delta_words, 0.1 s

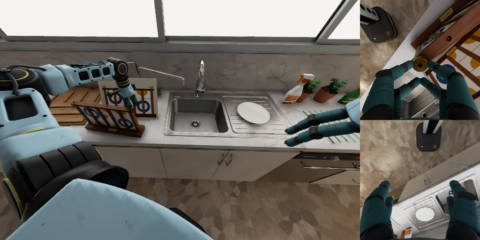R 306 227 118, 0 100 0, -85 0 52, 112, tips 19 -66 131, 19 66 131, -19 66 131, -19 -66 131. L -274 465 518, -1 100 -1, -63 0 78, 22, tips 19 19 131, 19 -19 131, -19 -5 127, -19 7 127. Base. Head 32 49. Camera 1630, 0 75 66, 100 0 0

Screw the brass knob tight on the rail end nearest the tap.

R right 0 tipaway 0i500500500m500500500 L right 4 near 11 cw 39 close 15t500488496i500519492m500507497r500493497 B500500500
